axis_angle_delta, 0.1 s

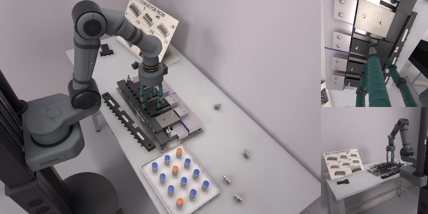R 480 35 932, 0 1 -100, -37 -93 -1, 62. Base. Camera 209 -660 1746, 27 60 -75, 92 -40 1

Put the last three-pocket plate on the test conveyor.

position: -0.5 5.2 2.4; rotation: 0.25 -0.11 0.96 3.6; gripper: 4.0
